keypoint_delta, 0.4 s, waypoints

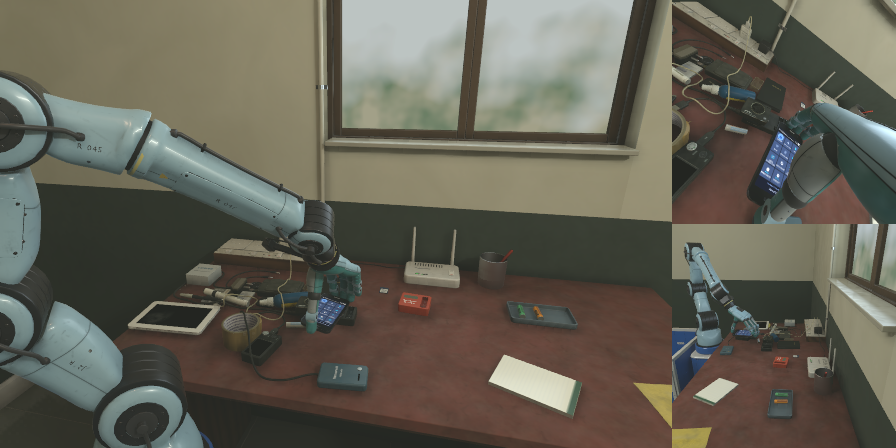R -24 467 785, -4 100 0, 36 2 93, 114, tips 18 -18 144, 25 129 146, 5 129 147, -15 127 144, -33 122 123. Camera 565, 0 33 95, 100 0 0

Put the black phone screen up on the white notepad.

R609506468501500498522501489t499504501i500495502m500498501r500499500l500501500
